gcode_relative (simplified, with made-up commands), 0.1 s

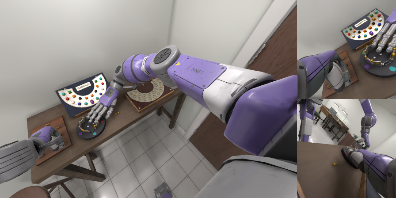R 530 -43 -11, 0 34 -94, -44 85 30, 30, tips 55 104 74, 27 144 97, 4 153 102, -17 145 98. L 474 171 29, 3 -6 -100, -99 -10 -2, 0, tips 19 -37 106, 20 -52 108, 6 -45 63, -10 -43 56. Base. Head -34 52. Camera 148 -41 508, 51 -34 -78, -56 -83 0

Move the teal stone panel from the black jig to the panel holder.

T1 G91 G1 X0.0 Y0.0 Z0.0 A0.0 B0.0 C0.0 S14.7
T2 G91 G1 X0.7 Y-0.3 Z0.5 A-0.2 B-0.3 C0.4 S0.0
